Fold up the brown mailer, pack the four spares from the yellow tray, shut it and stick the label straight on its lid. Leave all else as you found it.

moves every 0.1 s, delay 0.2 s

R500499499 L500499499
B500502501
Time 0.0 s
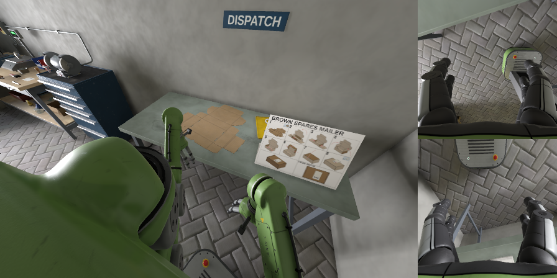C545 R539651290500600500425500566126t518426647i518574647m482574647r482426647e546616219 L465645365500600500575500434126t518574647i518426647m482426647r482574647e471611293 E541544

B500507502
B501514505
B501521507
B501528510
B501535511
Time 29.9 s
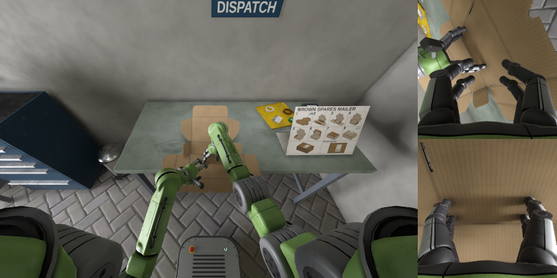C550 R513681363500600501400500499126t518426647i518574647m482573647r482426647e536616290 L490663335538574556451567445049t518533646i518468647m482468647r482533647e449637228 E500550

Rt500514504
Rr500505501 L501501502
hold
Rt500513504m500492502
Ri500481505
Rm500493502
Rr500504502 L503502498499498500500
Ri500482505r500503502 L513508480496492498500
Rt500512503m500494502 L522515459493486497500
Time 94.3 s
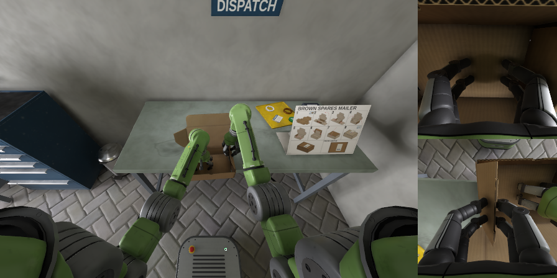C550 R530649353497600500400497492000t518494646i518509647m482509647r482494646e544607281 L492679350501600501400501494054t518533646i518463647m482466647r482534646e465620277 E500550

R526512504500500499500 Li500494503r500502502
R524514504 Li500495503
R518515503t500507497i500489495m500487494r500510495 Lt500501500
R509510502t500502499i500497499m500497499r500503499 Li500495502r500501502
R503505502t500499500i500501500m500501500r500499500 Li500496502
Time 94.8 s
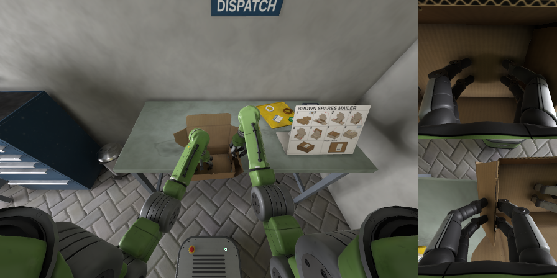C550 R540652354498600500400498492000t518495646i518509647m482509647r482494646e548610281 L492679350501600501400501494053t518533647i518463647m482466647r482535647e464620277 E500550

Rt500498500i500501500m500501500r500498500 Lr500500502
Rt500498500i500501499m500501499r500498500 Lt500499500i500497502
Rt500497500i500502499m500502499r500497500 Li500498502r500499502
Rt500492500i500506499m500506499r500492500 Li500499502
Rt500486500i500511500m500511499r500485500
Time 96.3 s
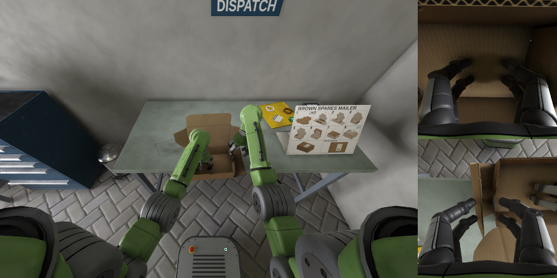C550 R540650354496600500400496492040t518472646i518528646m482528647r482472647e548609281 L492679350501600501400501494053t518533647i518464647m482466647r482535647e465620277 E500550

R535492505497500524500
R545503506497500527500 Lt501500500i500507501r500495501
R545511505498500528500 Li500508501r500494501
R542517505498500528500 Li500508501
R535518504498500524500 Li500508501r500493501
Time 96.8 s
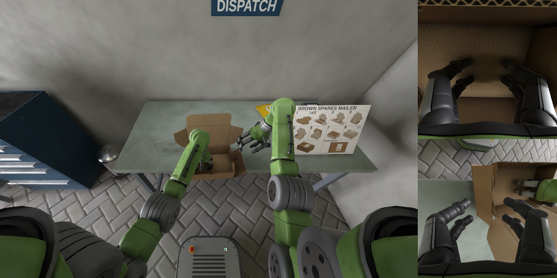C550 R552643355461592496408461493058t518463646i518537646m482537647r482463647e558600284 L492679350501600502400501494053t519533646i518464647m482466647r482535647e464620277 E500550

R520512503499501514500 Lt499500500i500509501r500492501
R507505502500501505500
Li500509501r500491501
Lr500490500
Li500510500r500490500
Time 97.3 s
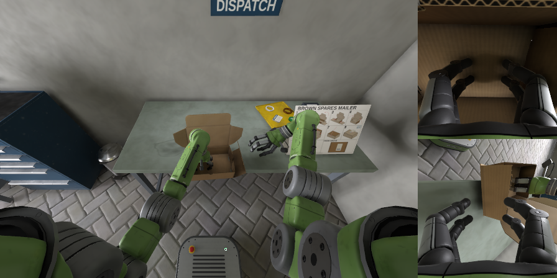C550 R563648356436576495424436494059t518463646i518538646m482538646r482462646e571600290 L492679350501600502400501494052t518533646i518465647m482466647r482536647e464620277 E500550

R500501502500500500500 Lr500489500
Li500511500
hold
Li500512500r500488500
hold
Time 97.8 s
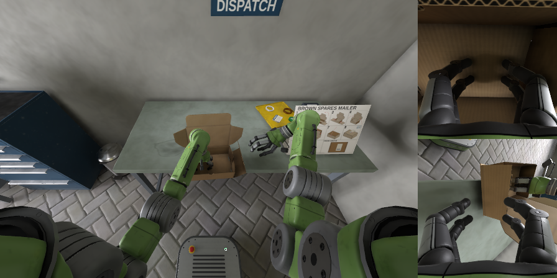C550 R564648356436577495424436494059t518463646i518538646m482538646r482462646e572600290 L492679350501600502400501493052t518533646i518465647m482466647r482536647e464620277 E500550

R497500501 Lr500487499
Li500513499
Lr500486499
hold
Li500513500
R498501501t500501500i500499500m500499500r500501500 Li500512500m500501500
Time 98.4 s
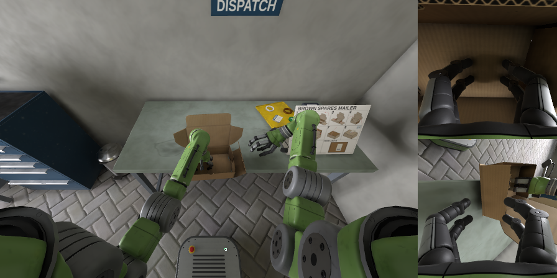C550 R563648356436577495424436494059t518463646i518538646m482538646r482462646e571600289 L492679350501600502400501493051t518533646i518466646m482466647r482534646e464620277 E500550

R497513501499501509500t500502500i500496500m500496500r500504500
R496530502499502521500t500500501i500499500m500499500r500501500
R494540502498503528500t500503500i500495500m500495500r500505500
R492540502499504529500t500501500i500500501m500500501r500499500 Lt501500501r500491500
R484535500499504524500i500501500m500501500r500499500
R475529499499504517500t500499500i500502500m500501500r500499500 Li500512500r500492500
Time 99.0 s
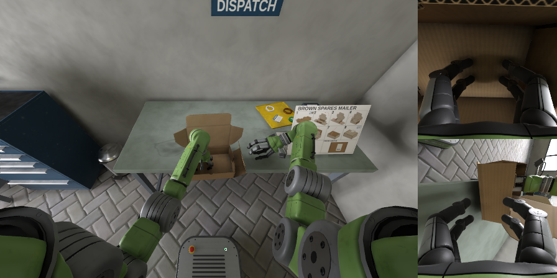C550 R561657356419559495441419497056t518464647i518536646m482536647r482464647e577605293 L492679350501600501400501493050t518533646i518467646m482467646r482531646e464620277 E500550

R470518498500502509500
R470508498t500499500i500501500m500501500r500499500 Lm500499500r500497500
R475498499500500496500t500499500i500501500 Li500510500r500498500
R479491499500499489500t500499500 Lt500499500r500499500
R481487500501498484500t500497500i500503500m500503500r500497500 Li500510500r500500501
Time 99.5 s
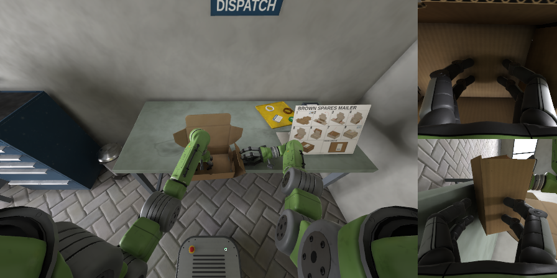C550 R551668355406535498465406500056t518464646i518536647m482536647r482464647e576614294 L492679349500600501400501493050t519534647i518468646m482467646r482528646e464620277 E500550

R479488499501497482500t500499500i500502500m500501500r500499500 Lr500501501
R476490499500497481500t500496500i500505500m500504500r500496500 Lt500498500i500509500r500502501
R473492499501498480500t500499500i500503500m500502500r500499500 Lr500503501
R473496499501498478500t500496500i500504500m500504500r500496500 Lr500504501
R473499499501497477500t500497500i500502500m500503500r500497500 Li500508500r500505501
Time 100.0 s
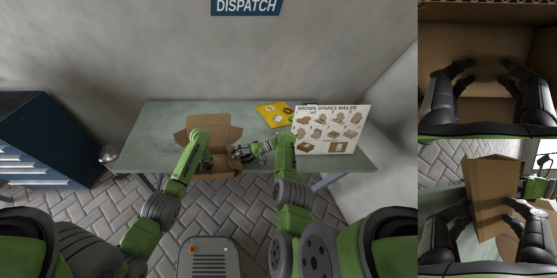C550 R539664354419559496441419497061t518462646i518539647m482538647r482462646e565613286 L492679350501600501400501493050t519534646i518468646m482467646r482528646e464620277 E500550

R477501499501498479500t500497500i500501500r500497500 Lt500497501i500508501r500506502
R483503499502499483500i500499500m500499500 Li500507501r500507502
R488506498505500482500t500502500i500497500m500497500r500503500 Lr500508502
R492509497511501477500t500508499i500490499m500490499r500511499 Lr500509501
R494513495517503471500 Lt499496500r500510501
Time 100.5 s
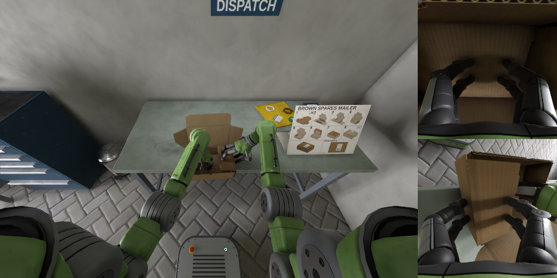C550 R529663353447585496416447493069t518457646i518542647m482541647r482457646e554613280 L492679350501600501400501493050t519534647i518468646m482467646r482528646e465620277 E500550

R495515493520505469500t500507500i500491499m500492499r500510499 Li500506501r500510501
R496512494515504477500t500507500i500492499m500493499r500510499 Li500505501r500509501
R498507497507501489500t500507500i500494500m500494499r500509499
R499504500502500497500i500494500m500495499r500510499 Lt500495500r500508501
Rt500507499i500493499m500495499r500511499 Li500505501
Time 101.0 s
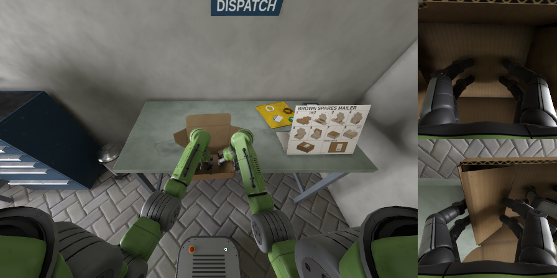C550 R528669352490597522401492491053t518464646i518533645m482531646r482464646e547622264 L492679350501600501400501493049t518534647i518468647m482467646r482532646e465620278 E500550

Rt500507499i500491499m500495500r500512499e498525506 Li500504501
Rt500507499i500490498m500495499r500512498
Rt500508498i500489498m500495499r500513497
Rt500509498i500490498m500495499r500514497 Li500503501r500506502
Rr500514497 Lt499494500
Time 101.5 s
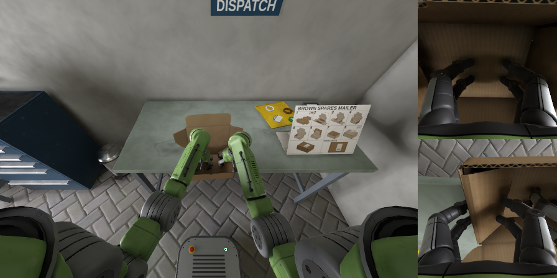C550 R528669351493597524401495491047t518467646i518530646m482523645r482467646e546622263 L492679350501600501400501493049t519534647i518468647m482467646r482534646e464620278 E500550

Rt500504500i500498500m500502501r500509499
Rt500502500i500503501m500507502r500505499 Lt499494499i500502501
Rt500501500i500504501m500508502r500504499
R499512500498500498500t500510498i500493498m500495498r500517496 Lr500505501
R502524501496501495500t500515496i500484495m500486495r500523493 Li500501501
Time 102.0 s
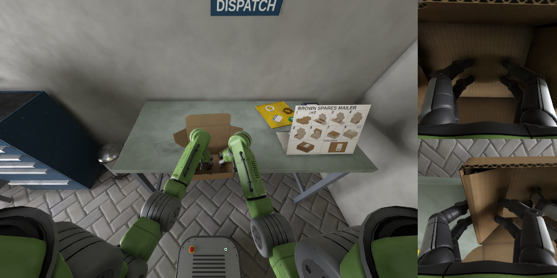C550 R528669351493597524401495491043t518468646i518526645m482520644r482468646e546622262 L492679350500600501400500493049t518533647i518468646m482467646r482534647e464620277 E500550

R504525501496501495500t500520495i500477493m500479493r500527492 Lt501499500r500505502
R502516501t500518495i500479494m500482494r500526492
R501508500t500517496i500485497m500486496r500525494 Lt501500500
R501507500499499502500t500516496i500486497m500485495r500524493 Lt501501500i500500501r500504502
R502507500498499504500t500516495i500484495m500483493r500524492 Lt500502500
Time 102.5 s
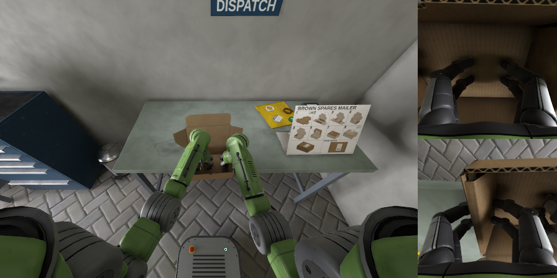C550 R530675352499598521400500492022t518478644i518516642m482512641r482478643e546623264 L492679350500600501400500493045t518530646i518468646m482467646r482534646e464620277 E500550

R503507500498499505500i500480492m500480490r500524490 Lt500503501i500500502
R504507500498498507500t501515494i500478491m500477489r500524490 Li500500502
R504506500498498509500t501515494i500477490m500476488r500524490 Lt500504501
R504506500498497511500t500515494i500475489m500475487r500525490 Lt500505501
R504505500498497512500t500515493i500473487m500473485 Li500500502
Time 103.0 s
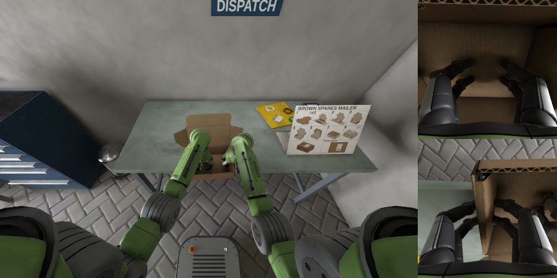C550 R532674352492597521401493491019t518482644i518517644m482514643r482482643e548623264 L492679350501600502400501493046t519529646i518468646m482466646r482533646e465620277 E500550

R504505500498497512500t500515493i500472486m500471484r500525489 Lt500506501
R503504500498497512500t500515493i500470484m500469482r500525489 Lt500506501
R503504500498498509500i500468483m500467480 Lt500506501i500499502
R501504500498499505500 Lt500506501
Rt500514494i500478488m500472482r500525489 Lr500504503
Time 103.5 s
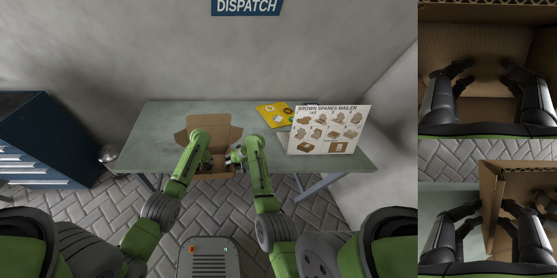C550 R533674352472594519404474486014t518486642i518516645m482514644r482486642e551623264 L492679350501600502400501493047t519531646i518468646m482466646r482533646e465620277 E500550

R499502499t500517493i500477488m500470481r500527488 Lt500506502i500498503
Lr500503503
R498504499499501496500t500516493i500476487
R497505499500502488500m500469479 Li500497502
R496505499500503484500i500475486 Lt500504500
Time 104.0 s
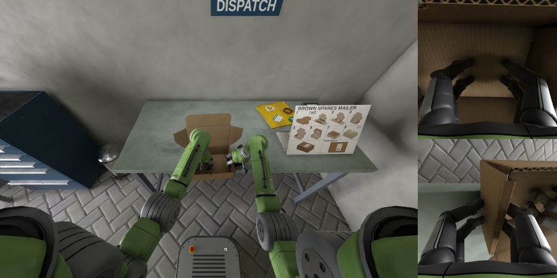C550 R534674352469593518405472486004t518490642i518510643m482509643r482489642e551623264 L492679350500600502400500493049t519534647i518469647m482467646r482534647e464620277 E500550

R496506500500503484500 Lt499503500i500496502
R497506500499501493500 Lr500503501
R500505500498499506500i500478488 Li500496502
R501505500498497514500 Lt500500499
R502504500498497516500
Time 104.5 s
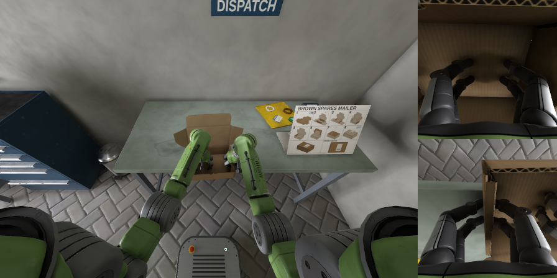C550 R534674352489597520401491490003t518488643i518508642m482507642r482488643e548623264 L492679350500600502400500493053t518536647i518467647m482467646r482533647e465620277 E500550

R502504500498497516500 Lt500499499
R502504500498497515500 Lt500498500
R501503500498497511500i499476486m500468477 Lt500497500
Li500496501
Rt501515493i499475485m500467475
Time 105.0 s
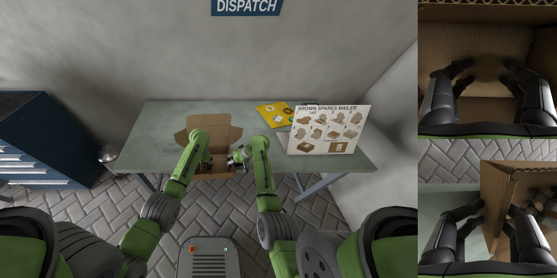C550 R534674352466592518406468486004t518489643i518509644m482509643r482489643e552623265 L492679350501600502400501493052t518535646i518467647m482467646r482533646e464620277 E500550

hold
Rt500513494i499477486m500470478r499524489 Li500497502r500505502
R497504499499501496500t500506497i500489495m500485492r500511496
R495503499500503488500t499500500i500500501m500500501r500500501 Lt501498501
R492502499500504482500t500499500i500501500m500501500r500499500 Lr500506502
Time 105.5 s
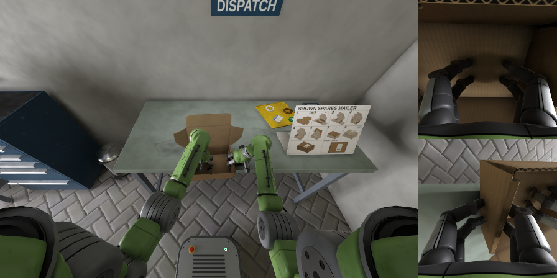C550 R534674352463591517407466485004t518490643i518510644m482510644r482489643e552623265 L492679350500600502400500493051t518534646i518466646m482467646r482532646e465620277 E500550

R489500499500504481500t500499500i500502500m500502500r500498500 Lm500500501
R491488500498502488500t500499500i500503500m500502500r500499500
R497472501494500499500t500499499i500505500m500504500r500499499
R500460504490499513500t500491500i500514501m500514501r500491500
R501458507487498525500t501482501i500519502m500519502r500483501 Lt500497500i500497503
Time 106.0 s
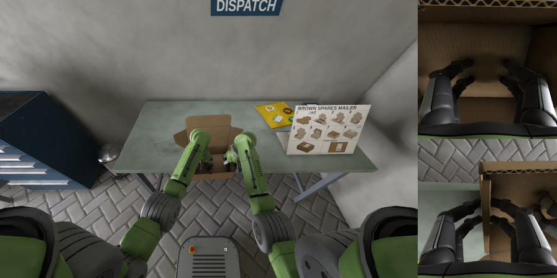C550 R532671351489598518401491490013t518483645i518512645m482511644r482482645e548622264 L492679350500600501400500494051t518534647i518467646m482467647r482533647e464620277 E500550

R500462509486497534500t501480501m500517502r500480502
R499469509487497539500t501490501i500511501m500511502r500489502
R494479506490497541500t500499501r500498501 Li500497502
R489489503494499542500t500503501 Lr500507502
R489501501497500531500m500502500
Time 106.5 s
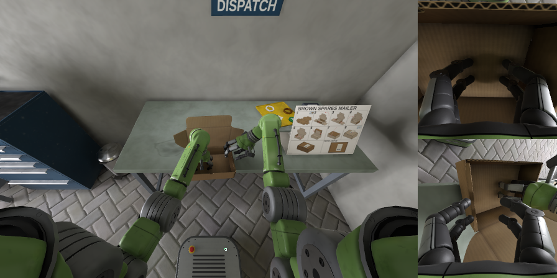C550 R531652353442581497419441493052t519464646i518531647m482531646r482464646e555608279 L492679350501600501400501494051t518534647i518467647m482467647r482532647e465620277 E500550

R495512501m500501500
R498519501500500503500
R499521501 Lt500496499m500500499r500507501
R499516500
Rr500493501
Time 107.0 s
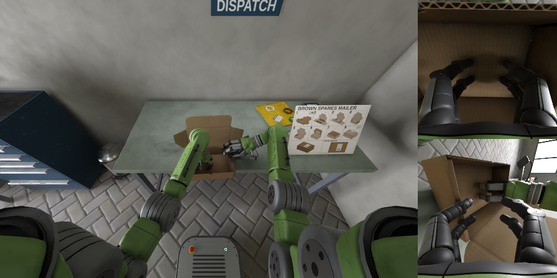C550 R527654354417556494444417495050t519467647i518533646m482533647r482471646e560610284 L492679350501600501400501494051t518534647i518467647m482467647r482533647e464620277 E500550

R496511500r500489502 Li500496502
Rt499493501r500486503
Rt499491501r500484503 Lt500499500
Rt499490502r500482503 Lt501500500i500495502
Rt500489502r500481503
